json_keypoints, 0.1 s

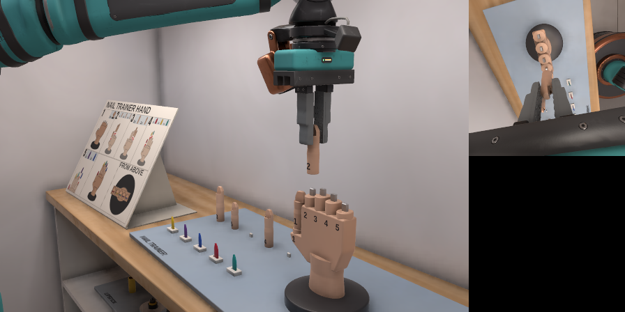R 631 -25 260, 0 0 -100, -84 -54 0, 17. Camera 525 -694 363, -1 98 -19, 100 1 -2
{"arm": {"points": [631.0, -24.9, 380.2, 646.2, -15.2, 260.2, 615.2, -35.1, 260.3]}}

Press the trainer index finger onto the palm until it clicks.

{"arm": {"points": [631.0, -25.0, 374.1, 639.3, -19.6, 254.1, 622.3, -30.5, 254.1]}}
